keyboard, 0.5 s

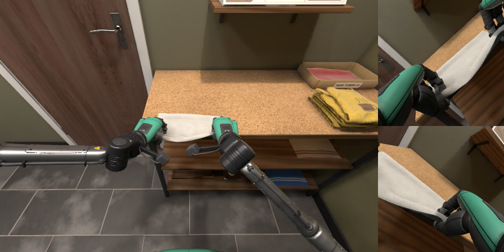R 99 443 363, 2 91 41, 1 -41 91, 3, tips 15 36 125, 22 52 126, 4 56 126, -12 49 122, -28 52 110. L -101 447 363, 12 91 40, -27 42 -87, 23, tips 16 -27 124, 21 -63 126, 4 -66 125, -12 -57 122, -28 -90 109. Base. Head 0 38. Camera 1256, 0 74 68, 100 0 0

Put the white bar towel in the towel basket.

R> r2 s1 x3 thumb 4 29 -15 index -2 -14 -7 middle 1 -8 -4 little 0 -1 0 L> d1 r4 s4 x15 thumb 0 -4 0 index 0 8 0 middle 0 8 0 ring 0 7 1
